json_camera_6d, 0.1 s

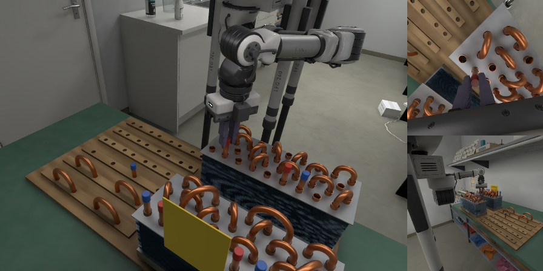R 57 9 631, -7 80 59, 89 -22 41, 14. Base. Camera 596, 7 -80 -59
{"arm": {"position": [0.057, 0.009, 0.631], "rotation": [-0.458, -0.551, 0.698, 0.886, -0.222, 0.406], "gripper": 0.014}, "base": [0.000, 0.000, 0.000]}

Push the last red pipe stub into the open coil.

{"arm": {"position": [0.057, 0.009, 0.631], "rotation": [-0.458, -0.552, 0.697, 0.887, -0.224, 0.405], "gripper": 0.025}, "base": [0.000, 0.000, 0.000]}
